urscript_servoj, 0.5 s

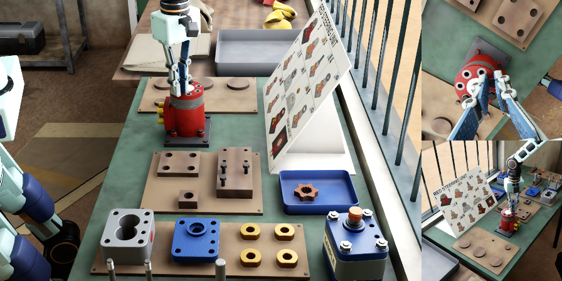R joints -20 26 -20 114 14 42 50, 465 26 969, 0 1 -100, -85 -52 -1, 12. Torso joints 400. Base. Camera 314 -1095 1527, 16 83 -53, 98 -21 -2
servoj([-0.3461, 0.4470, -0.3509, 1.9966, 0.2411, 0.7385, 0.8684])
rq_move(233)
set_torso([0.400])
set_base([0.000, 0.000, 0.0000])

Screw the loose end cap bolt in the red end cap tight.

servoj([-0.5980, 0.4896, -0.6431, 2.0251, 0.4330, 0.7612, 1.9114])
rq_move(241)
set_base([0.000, 0.000, 0.0002])
